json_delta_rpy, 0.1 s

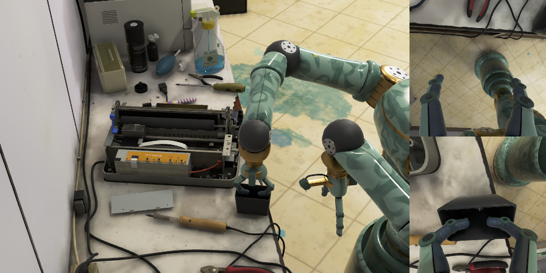R 440 20 794, 0 0 -100, -96 29 0, 19, tips 0 -15 84, 0 15 85. L 330 212 926, 0 0 -100, 0 -100 0, 83, tips 0 50 96, 0 -49 97. Camera 616 927 1716, -6 -77 -63, -99 11 -4

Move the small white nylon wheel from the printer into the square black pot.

{"right": {"position": {"x": 0.2, "y": -0.2, "z": 6.5}, "grip": 0.25}}
